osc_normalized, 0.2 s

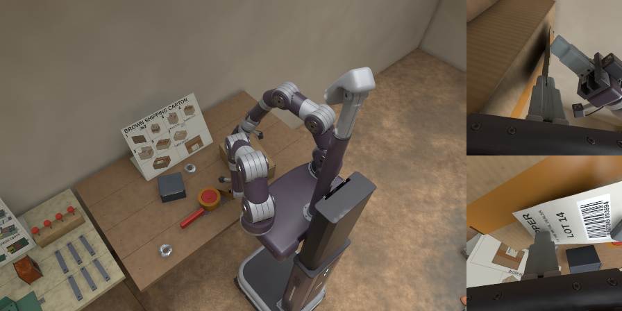R 495 -46 135, 22 38 -90, -88 47 -1, 0. L 404 -23 142, 71 -64 -28, 21 -19 96, 0. Base. Camera -380 654 1494, 48 -39 -78, -63 -77 -1

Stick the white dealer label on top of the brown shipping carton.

[0.001, -0.002, -0.038, 0.000, 0.000, 0.000, 1.00, 0.000, 0.000, 0.000, 0.000, 0.000, 0.000, 1.00, 0.000, 0.000, 0.000]
